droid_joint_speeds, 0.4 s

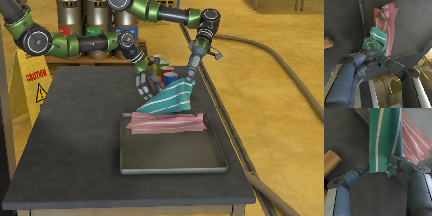R joints -51 23 64 -17 -50 151, 534 178 60, 46 -35 -82, -30 -93 22, 35, tips 0 -26 145, 12 26 146, -12 26 146. L joints 7 46 37 61 -94 101, 675 149 156, -25 -39 -89, 26 -91 33, 0, tips 0 8 142, 12 -7 144, -12 -5 145. Torso joints 720. Base. Camera 1030 -1400 729, -26 88 -40, 96 29 2

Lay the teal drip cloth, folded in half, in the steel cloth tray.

[0.00, 0.00, 0.00, 0.00, 0.01, 0.03, 0.67, 0.000, 0.000, 0.000, 0.000, 0.000, 0.000, 0.000, 0.000, 0.000, 0.00, 0.00, 0.00, 0.00, 0.00, 0.00, 1.00, 0.000, 0.000, 0.000, 0.000, 0.000, 0.000, 0.000, 0.000, 0.000, 0.000, 0.000, 0.000, 0.000]
